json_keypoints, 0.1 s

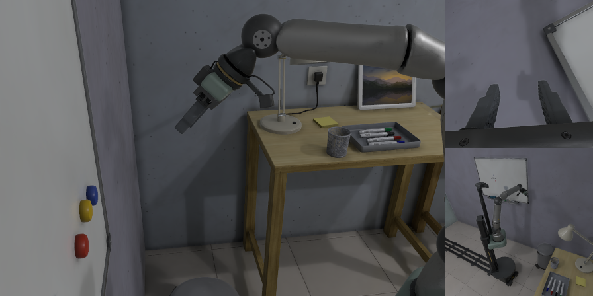R 525 346 465, 47 42 -77, -46 87 19, 45. Base. Camera -45 881 824, 59 -66 -47, -74 -67 1
{"arm": {"points": [468.0, 295.3, 557.7, 540.0, 317.5, 458.7, 509.6, 374.1, 471.0]}, "base": [0.0, 0.0, 0.000]}

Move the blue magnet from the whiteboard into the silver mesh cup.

{"arm": {"points": [461.7, 330.7, 536.4, 543.7, 365.7, 449.7, 507.9, 419.1, 462.1]}, "base": [-0.1, 0.1, 0.000]}
